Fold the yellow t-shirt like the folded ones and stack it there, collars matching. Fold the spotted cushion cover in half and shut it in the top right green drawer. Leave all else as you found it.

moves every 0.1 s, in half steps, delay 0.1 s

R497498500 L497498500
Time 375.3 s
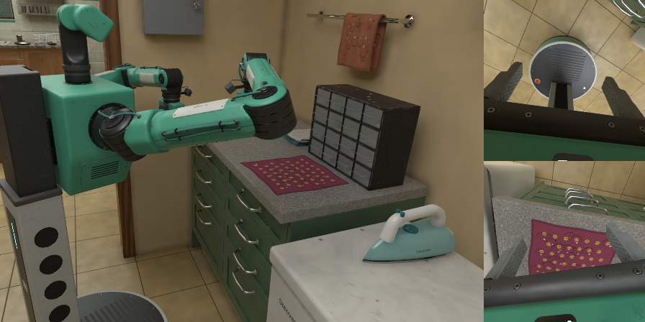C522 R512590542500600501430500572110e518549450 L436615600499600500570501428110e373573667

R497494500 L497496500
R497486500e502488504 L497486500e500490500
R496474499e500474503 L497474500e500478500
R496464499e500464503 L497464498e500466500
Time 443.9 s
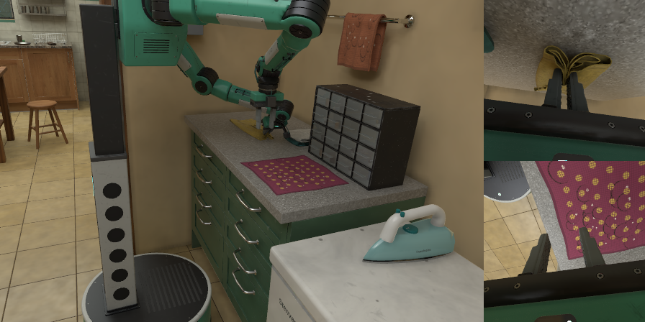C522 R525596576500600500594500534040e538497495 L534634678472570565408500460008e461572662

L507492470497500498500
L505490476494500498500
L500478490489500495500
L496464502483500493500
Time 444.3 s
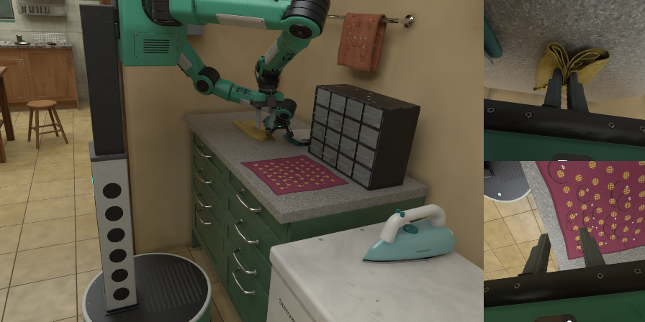C522 R525596576500600500594500534040e538497495 L537633671472572563408500460008e463571658

L492460511481500491500
L492458514480500490500
L490460517480500490500
L488460523481500491500
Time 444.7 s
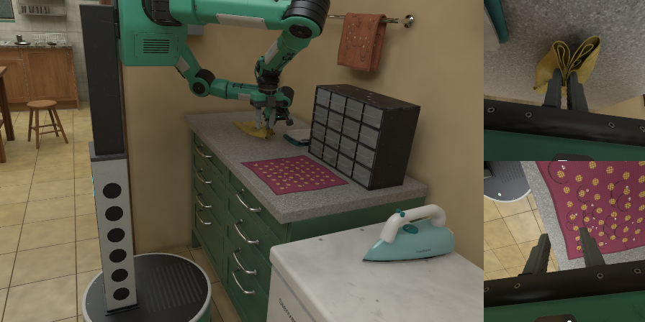C522 R525596576500600500594500534040e538497495 L536625672477582553408500461008e457575664

L486462527480500493500
L484466528479500492500
L482468534480500490500
L482470539481500491500
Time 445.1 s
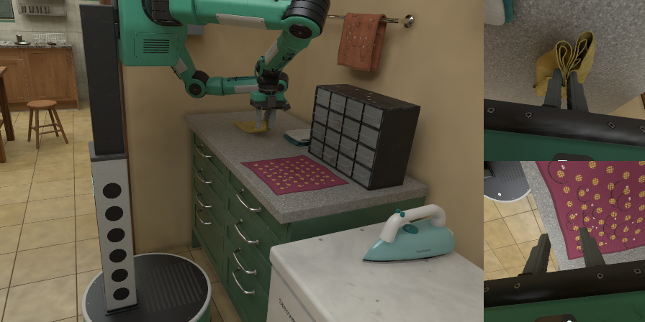C522 R525596576500600500594500534040e538497495 L534617677483590539408500461008e451578671

L481472540481500491500
L479474542480500490500
L478478544480500490500
L476482547480500493500
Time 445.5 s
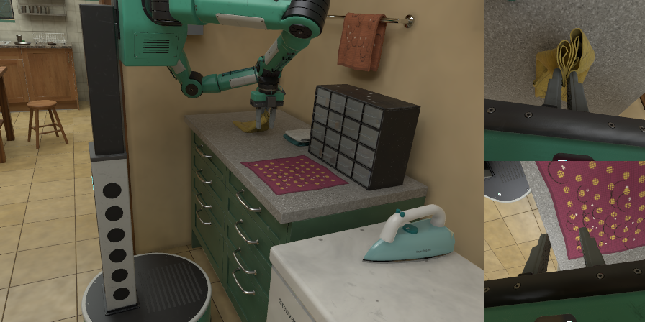C522 R525596576500600500594500534040e538497495 L530611686490596525408500461008e445580678

L476484550480500493500
L476486550480500490500
L475490551480500490500
L475494551481500491500
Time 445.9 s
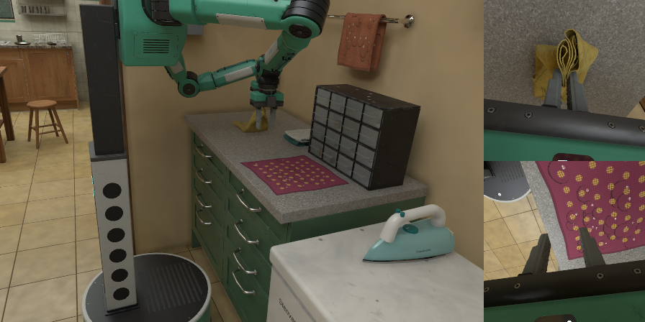C522 R525596576500600500594500534040e538497495 L526608696496599510408500461008e439581684

L474496553481498491500
L475500551480500490500
L475504551479500492500e483500517
L476506547481500491500
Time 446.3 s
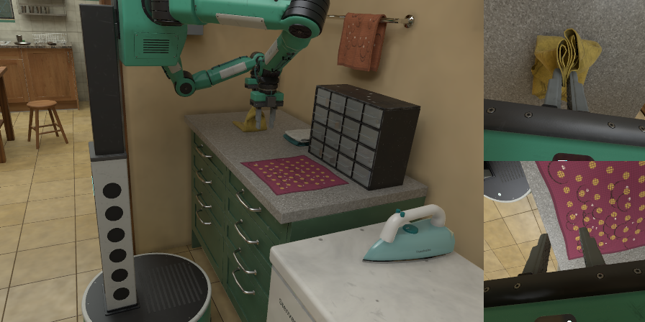C522 R525596576500600500594500534040e538497495 L521607707502600495408500461008e433581690

L486504527489500495500
hold
L499498502
hold
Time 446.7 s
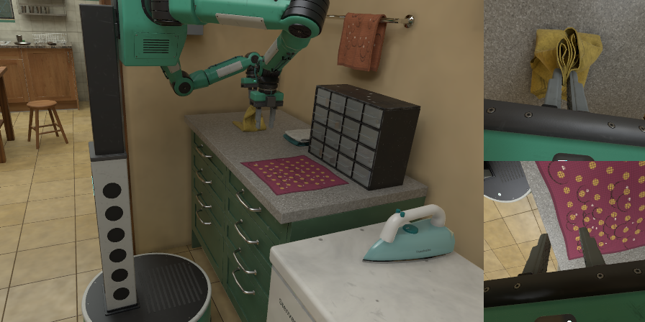C522 R525596576500600500594500534040e538497495 L518608714506599486408500461008e430581691

hold
hold
hold
R497498500 L492506514489500495500
